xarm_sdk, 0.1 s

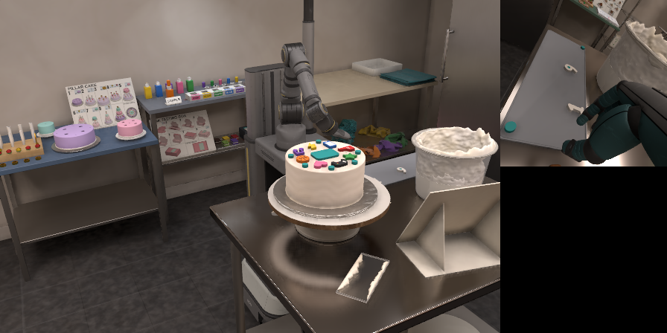R 365 50 152, -20 9 -98, 40 92 0, 13, tips 13 21 105, 12 58 106, 6 36 62. Base. Camera 1787 -978 895, -83 37 -42, 43 90 -4
arm.set_servo_cartesian([365.1, 49.6, 151.8, 179.8, -12.5, 156.7])
arm.set_gripper_position(142)
arm.move_thumb(12.5, 21.0, 104.8)
arm.move_index(12.5, 57.6, 105.7)
arm.move_middle(5.7, 36.4, 62.2)
base.move(0.0, 0.0, 0.0)

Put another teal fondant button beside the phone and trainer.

arm.set_servo_cartesian([336.5, 78.5, 100.0, 179.8, -18.1, 154.8])
arm.set_gripper_position(141)
arm.move_thumb(12.6, 21.1, 104.8)
arm.move_index(12.4, 57.5, 105.6)
arm.move_middle(5.7, 36.6, 62.3)
